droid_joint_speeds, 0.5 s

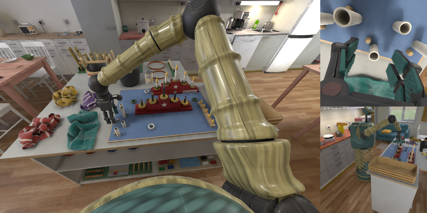R joints 123 12 53 105 -61 -57 -4, 666 83 73, 0 0 -100, -97 23 0, 66. Torso joints 558. Base. Head -20 43. Camera 128 -29 592, 69 -25 -68, -34 -94 0

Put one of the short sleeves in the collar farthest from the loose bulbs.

[-0.05, -0.02, -0.03, 0.00, -0.06, 0.05, 0.03, 0.41, 0.001, 0.000, 0.000, 0.000, 0.00, 0.00]
